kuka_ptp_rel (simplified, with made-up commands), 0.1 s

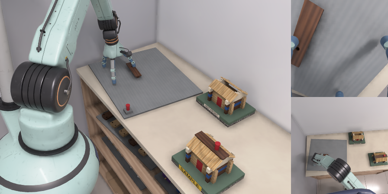R joints -44 48 93 -16 32 -113, 406 377 43, 11 -2 -99, -98 17 -11, 142, tips 0 -82 147, 71 41 147, -71 41 147. Torso joints 306. Base. Camera -150 -672 828, 44 65 -63, 83 -56 0

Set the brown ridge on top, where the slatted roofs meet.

PTP_REL {A1 1.02, A2 0.57, A3 -1.86, A4 0.71, A5 1.07, A6 -1.79}
